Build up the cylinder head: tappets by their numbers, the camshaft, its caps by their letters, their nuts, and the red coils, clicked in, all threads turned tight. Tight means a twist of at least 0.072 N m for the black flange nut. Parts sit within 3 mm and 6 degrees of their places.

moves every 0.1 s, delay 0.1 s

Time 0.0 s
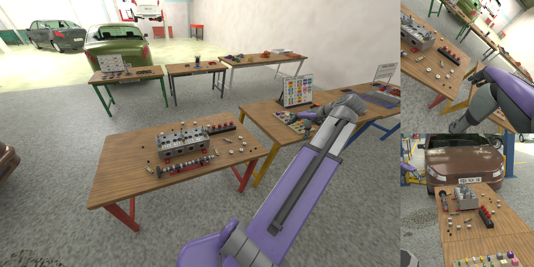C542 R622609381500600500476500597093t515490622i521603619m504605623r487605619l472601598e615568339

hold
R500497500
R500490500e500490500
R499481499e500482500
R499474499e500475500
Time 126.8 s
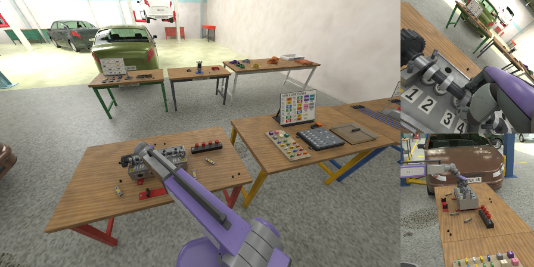C542 R406685399502600501475500597031t516515623i525564623m506557623r492529564l483531556e435632355

R501501500500498500500r499500500
R501500500t500500499i499501500m499501500r499500500
Rt500500499i500502500m500502500r501500500
Rt500497499i500507500m500506500r500500501l500500502
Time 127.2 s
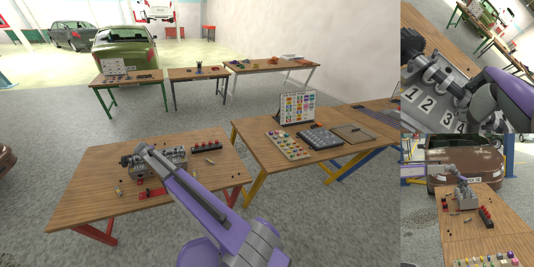C542 R406686399502600501473500596034t517513622i524565623m506558623r492528564l483531556e435633355

R501498500t499499499i500508499m500513500r500500503l500499505
R501489499t498499499i500510499m500516500r499501509l500500508
R501475499t498499500i500510499m500516500l500501506
R499465498t499496501i500511500m501514500l500502508
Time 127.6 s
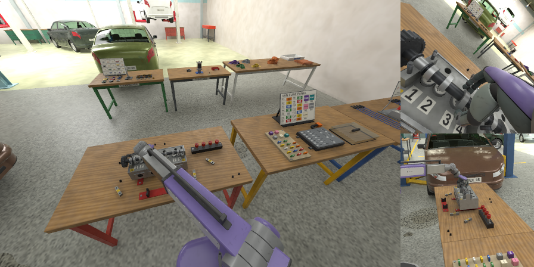C542 R406683399502600501473500596048t516511621i524575623m506573623r492529570l482530562e435632355

R494464498499500500500t500493501i499511500m501512500r500501503
R480473495497500500500t500491500i499510500m500511500r500501503l500501502
R464483491495501499500t500490500i500510499m500511500r500501503l500501502
R451491487494501499500t500490500i500510498m500511500l500501502
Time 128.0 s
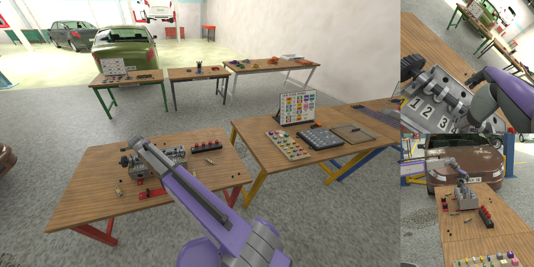C542 R401672397502600498473502596070t515503622i523588623m506588623r492530575l482532567e432621355

R445495486493502499500t500489500i500510498m500512500r499501502l500501504
R445500486492502499500i500510498m500511500l500500503
R446506486492502499500l500500501
R457513488494501499500l500500501
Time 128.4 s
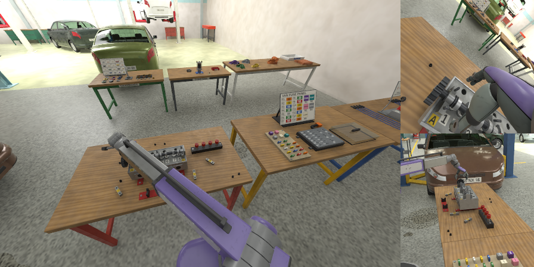C542 R377671391504599487476514596093t515491622i524601620m506603623r491531578l482532570e406617357

R471520492
R486517496498500500500t500501500
R496508499
hold
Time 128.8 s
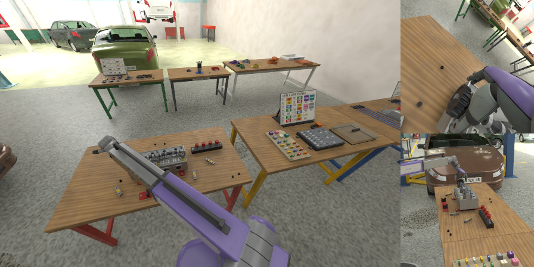C542 R368678389505598483477517596093t515491622i524602620m506604623r491531578l481532570e398622357

hold
R501498499
R501500499t500502500i500498501m500499500
R501506497500500501500t500506500i500495502m500495500
R502512497t500509500i500492502m500492500
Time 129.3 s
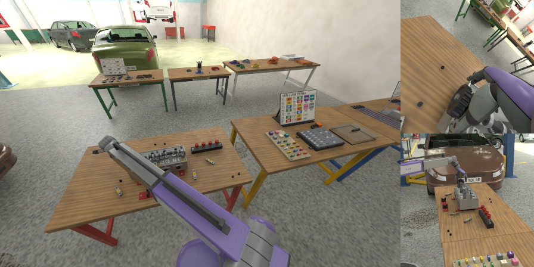C542 R368678389505598483477517596093t515492622i524602620m506604623r491531578l481532570e397622357

R502514497t500510500i500491502m500489500
R501511499t500505500i500497501m500491500
R501505499t500505500i500499501m500496500
Rt500502500i500491501m500500499l501500500
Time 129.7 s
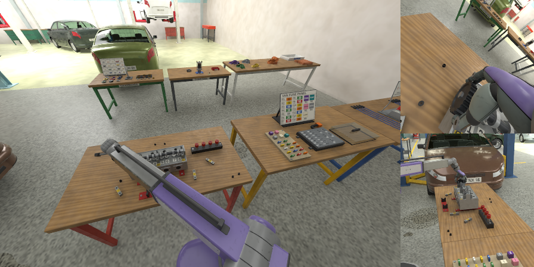C542 R368683388504598483477517596078t515501622i524595622m506594623r491531578l481532570e398627356

Rt500509501i499487502m500498500r500499497l501500498
R501499499499500500500t500514500i499485501m500493500r501499496l502499496
R501499500494500499500t500516500
R501499500490500498500i499486501r500499496l502499496
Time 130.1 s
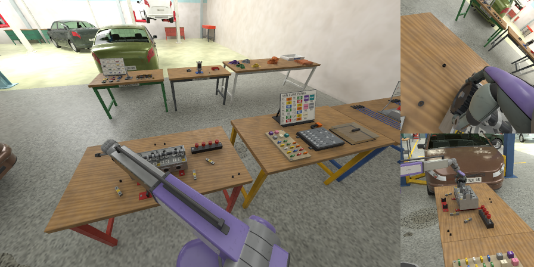C542 R368683388504598483477518596076t515502622i524593622m506593623r491531577l482532568e398627356

R501499500492500498500r500499496l501499496
Rt501515500r500499496
Rr500499496l501499496
Rr500499496l501500496
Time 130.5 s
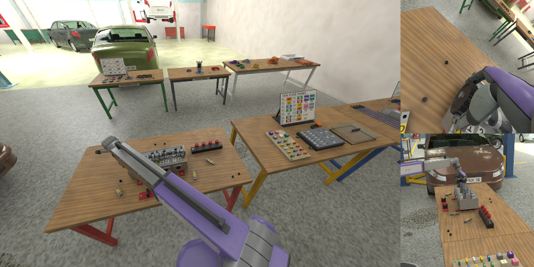C542 R368684388506596474477527594075t515502622i524592622m506593623r492530572l483530563e396626361

Ri499488502
Rt500507500i500494501m500497500r500500499l501500500
R501500498499500500500t500499500i500500499m500501500r500501502l500500502
Ri500500499
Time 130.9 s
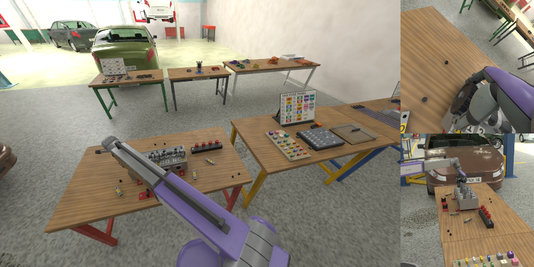C542 R368683388506596474477527594076t515502622i524593622m506593623r492529570l484530560e396626361

Rt500499500m500501500l499500502
Rt500499500i500500501
Rt500498500i500501501m500501500l500500501
Rt500495500i500504499m500505500r500500501l500500502
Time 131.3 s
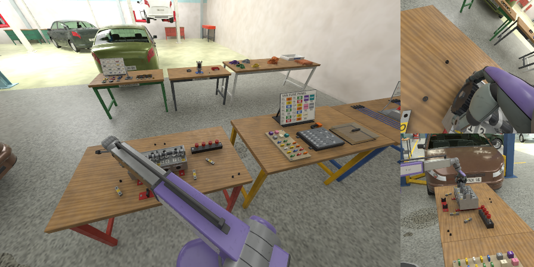C542 R368684388506596473477528593079t515501622i524595621m506595623r492530571l483530562e396626361

Rt500492500i500508498m500509500r500501503l500500504
Rt500491500i500510497m500509500l500500504
Rt500494500i500505498m500505500r499501503
Rt500498500i500501500m500501500r499501503l500501503
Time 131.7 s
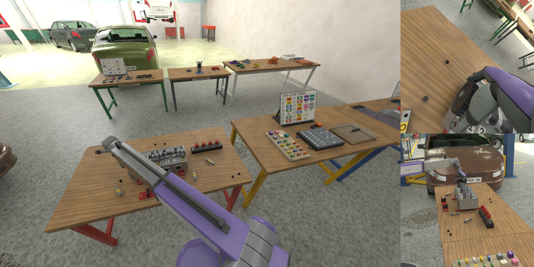C542 R368684388506596473477528593093t515492622i524604619m506604623r492531574l483530565e396626361

Ri500498501
Rr500500502l500501502
R502499500r500500501l500501502
Ri500499500l500501502
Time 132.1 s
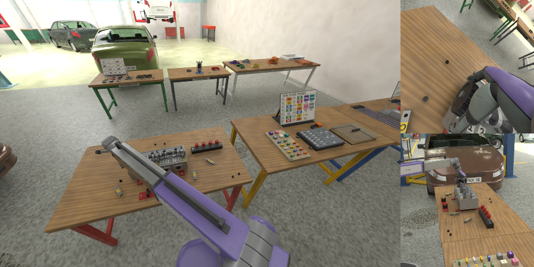C542 R368684388506596473477528593093t515491622i524603619m506604623r491531578l482531568e396626362

Rl500501502
R501498500l500501502
hold
hold
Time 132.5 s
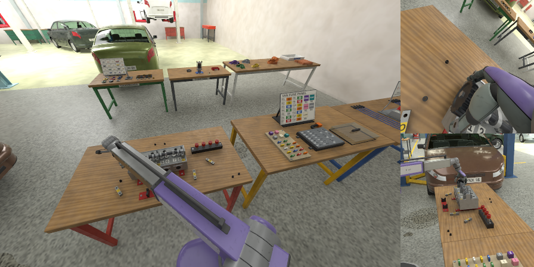C542 R369684388506596473477528593093t515491622i524602619m506604623r491531578l482532570e396626362

R501483500t500499500i500501500m500501500
R502468500
R509458500501503500500i500501500
R518459502501508500500
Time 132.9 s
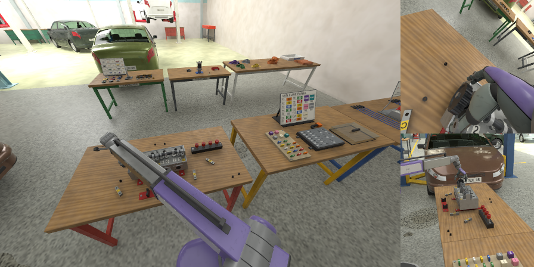C542 R370674388506596473479527594093t515490622i524603619m506605623r491532578l482532570e397618362

R534468505501516500500
R548478507502522500500
R558488509503526500500
R560493509503527499500
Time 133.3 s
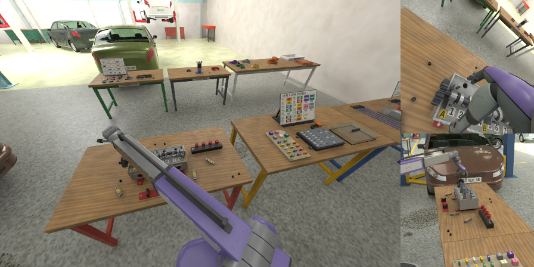C542 R386664391498597475504525597093t515490622i524603619m506605623r491532578l482532570e409610361

R561498509503528499500
R560501509503528498500
R560503509503528498500
R560504509503528498500
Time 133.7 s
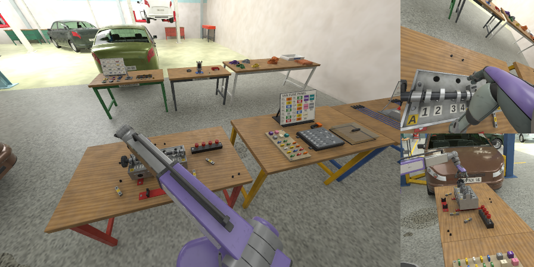C542 R409664395491598481541521589093t515490622i524603619m506605623r491532578l482532570e425611361

R561505509502528498500
R561505509502528497500
R560505509502528497500
R559504509502528497500
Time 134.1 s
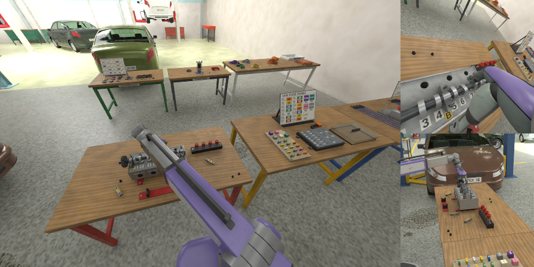C542 R430666398488599488569517571093t515490622i524603619m506605623r491532578l482532570e435612363

R560505509502528496500
R561505510501528496500
R560505510501528496500
R559505510501529496500
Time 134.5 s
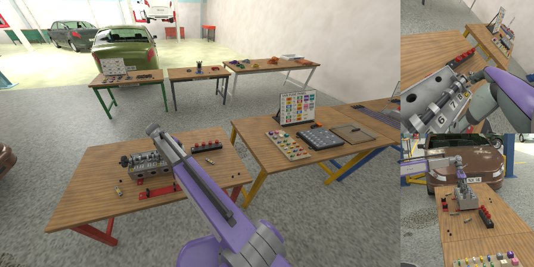C542 R456668403489599496593512536093t515490622i524603619m506605623r491532578l482532570e452615371

R559505509501528496500
R559505509500528496500
R559506509500528496500
R559509510499528496500
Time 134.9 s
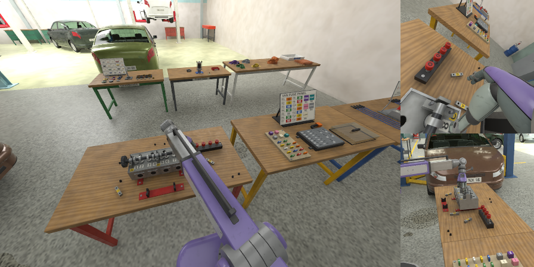C542 R479671407492600500600508497093t515490622i524603619m506605623r491532578l482532570e467618381

R557514510499527497500
R555520510499526497500
R552526509499525497500
R548533507499523497500
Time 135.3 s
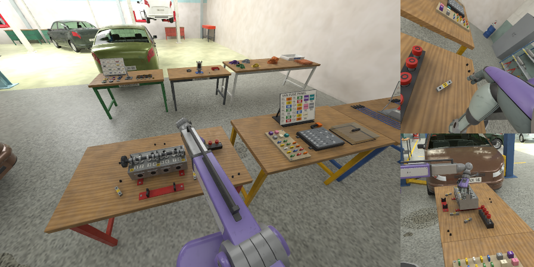C542 R501678410496600501592504462093t515490622i524603619m506605623r491532578l482532570e484626393

R541540506499519497500
R534547505499515498500
R525551504499511499500
R517552503500508499500
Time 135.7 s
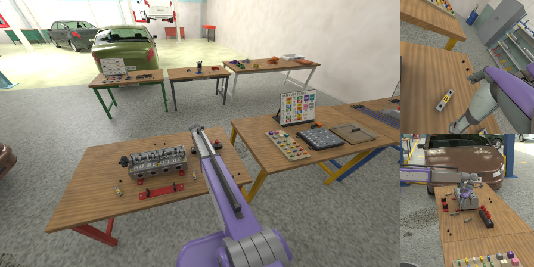C542 R514694412499600500582501443093t515490622i524603619m506605623r491532578l482532570e495637400

R510545501500505499500
R505535500
R502519499
hold
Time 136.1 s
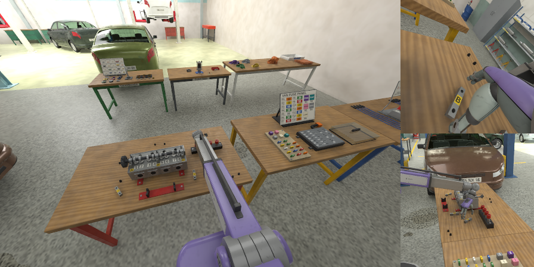C542 R517711413500600500579500438093t515490622i524603619m506605623r491532578l482532570e499654403

hold
hold
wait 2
R500500499
hold
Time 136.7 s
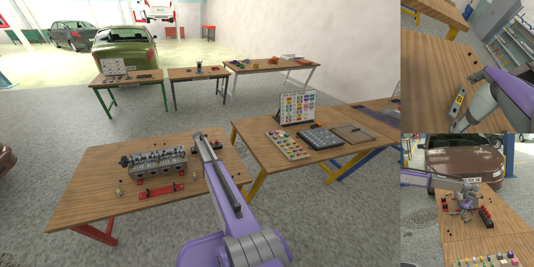C542 R517712413500600500579500439093t515490622i524603619m506605623r491532578l482532570e499655403

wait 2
Ri499500500m500499500
Ri497500500m499486501
Ri494500500m498461494
Ri493500500m499441475
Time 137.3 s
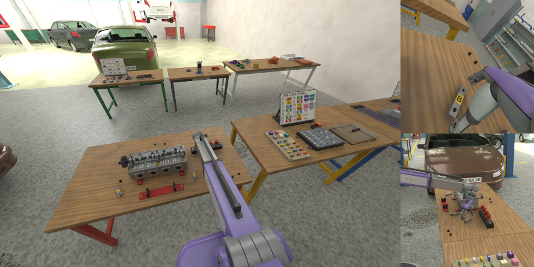C542 R517712413500600500579500439091t515490622i521604619m505589623r491532578l482532570e499655403

Rm501448466
hold
Ri499500500m501489485
Rm500497493
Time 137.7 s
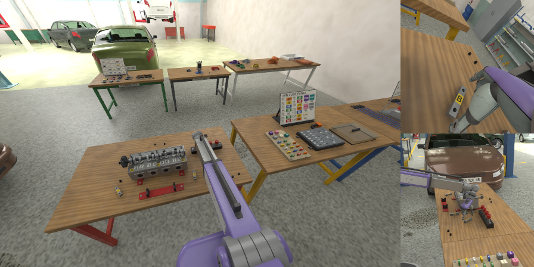C542 R517712413500600500579500439066t515490622i516603619m506539592r491532578l482532570e499655403

hold
R500503500t500503500i499497501m500499498
R500511502t500507500i499494502
R500516502t500510500i499491503
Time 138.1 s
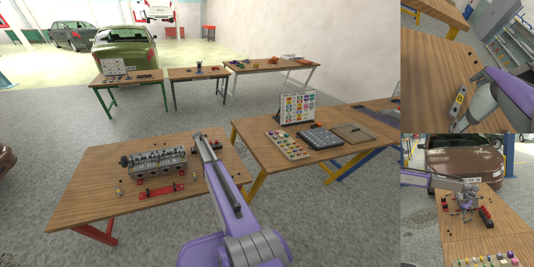C542 R517714413500600500579500439060t515493622i515601619m506536587r491532578l482532570e499657404

R501516501t500511500i500490503
R501511500t500510499i500490502
Rt500502500i500497501m500500499
Rt501506501i501492502m500499497r500499497l501500498
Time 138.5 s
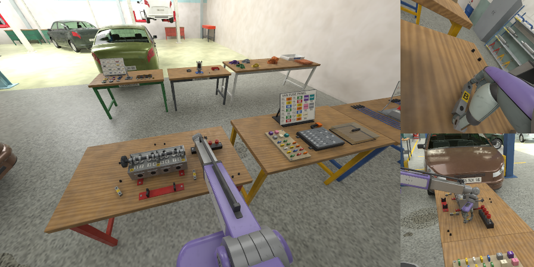C542 R517719414500600500579500439048t515502622i515593621m506536587r491532578l482532570e499661404

Rt501513501i501485502m501498496r500499496l501499496
Rt501517501i501482502m501498496
Rt501521499i501481501m500498496r500499496l501499496
R500501499t501523499m500498496r500499496l502500496
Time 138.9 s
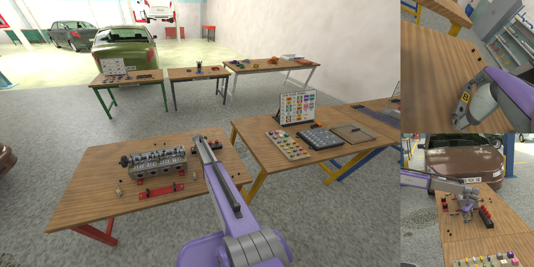C542 R517719414500600500579500439045t515501622i515589622m507534581r491530574l483531565e499661404

Ri501483501m500499496r500499496
Rt501521499m500499496r500499496l501500496
R501498500m500499496r500499496l500499496
R500485500t501521499m500499496r500499496
R499469499m500499496r500499496l500500497
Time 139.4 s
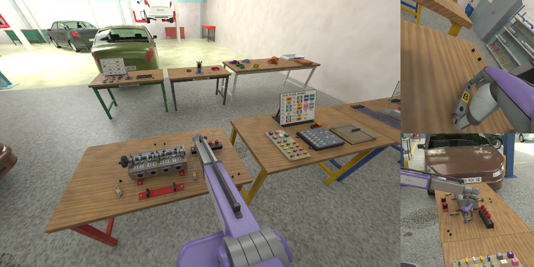C542 R517717414500600500579500439044t515502622i516591622m507532576r492529569l484530559e498660404

R497454498500497500500m500500496r500500496
R493446498500494500500r500500496
R487444498500490500500
R481444497500486500500m500500497r500500497
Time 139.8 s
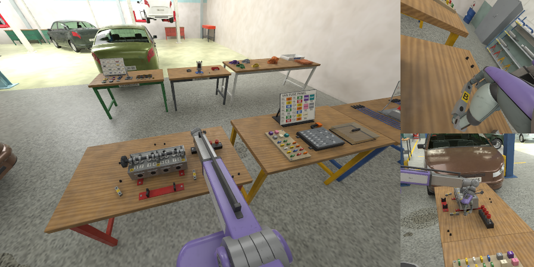C542 R514697413500600500583500445044t515502622i516591622m507532572r492529566l483531557e495643401

R475449496500481500500
R468452495500476500500
R462460494500472500500
R458466494500468500500
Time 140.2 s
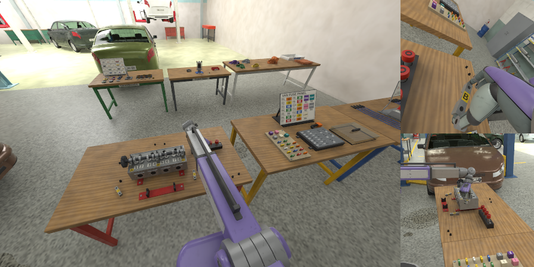C542 R504680412500600500595500468044t515502622i516591622m507532570r492528565l483531557e487630395

R457475494500467500500
R457480494501467500500
R458485493501468500500
R458489493500468501500
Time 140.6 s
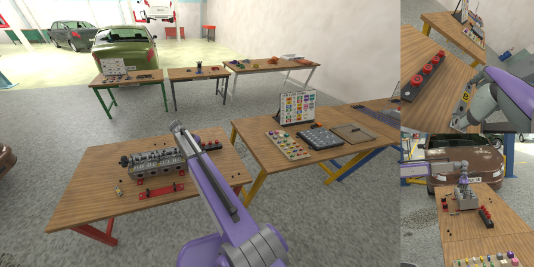C542 R484670410501600500598499518044t515502622i516591622m507532570r492528565l483531557e469619379

R457492494500468501500
R458494494500468501500
R458495494501468501500
R458495494501468501500
